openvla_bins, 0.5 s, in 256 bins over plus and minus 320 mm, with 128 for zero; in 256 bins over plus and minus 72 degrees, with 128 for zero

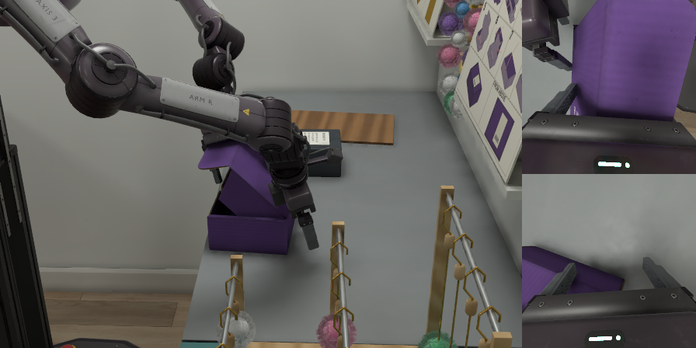R 84 93 1400, 24 71 66, 22 63 -75, 109. L -36 -7 1467, 28 95 15, -94 24 25, 103. Base. Camera 767, -2 -90 -44

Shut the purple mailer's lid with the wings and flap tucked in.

128 128 128 128 128 128 254 125 133 131 131 115 154 243 128 128 128
